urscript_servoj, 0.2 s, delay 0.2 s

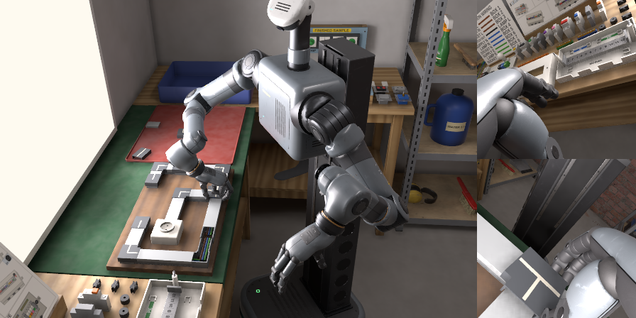R joints 38 42 -57 122 92 -99 -80, 314 -64 855, -2 -8 -100, -95 30 -1, 42, tips 16 16 123, 26 76 124, 6 72 125, -14 42 57. L joints -25 29 55 140 65 -98 -9, 297 504 1024, 0 0 -100, -100 0 0, 96, tips 17 13 122, 29 -106 123, 6 -107 125, -18 -107 121. Torso joints 674. Base. Camera 684 1197 1839, -29 -79 -54, -93 36 -4
servoj([0.6603, 0.7413, -1.0034, 2.1235, 1.6101, -1.7194, -1.4027]) # right
rq_move(144) # right
set_thumb([0.016, 0.016, 0.123]) # right
set_index([0.026, 0.076, 0.124]) # right
set_middle([0.006, 0.072, 0.125]) # right
set_ring([-0.014, 0.042, 0.057]) # right
servoj([-0.4344, 0.5062, 0.9651, 2.4460, 1.1302, -1.7190, -0.1654]) # left
rq_move(0) # left
set_thumb([0.017, 0.013, 0.122]) # left
set_index([0.029, -0.106, 0.123]) # left
set_middle([0.006, -0.107, 0.125]) # left
set_ring([-0.018, -0.107, 0.121]) # left
set_torso([0.674])
set_base([0.000, 0.000, 0.0000])

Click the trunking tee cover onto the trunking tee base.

servoj([0.6198, 0.7699, -0.9798, 2.1385, 1.6020, -1.6753, -1.4737]) # right
rq_move(183) # right
set_thumb([0.020, 0.051, 0.114]) # right
set_index([0.025, 0.058, 0.120]) # right
set_middle([0.006, 0.055, 0.119]) # right
set_ring([-0.013, 0.042, 0.057]) # right
servoj([-0.4337, 0.5074, 0.9635, 2.4448, 1.1292, -1.7187, -0.1648]) # left
set_base([0.000, 0.000, -0.0001])
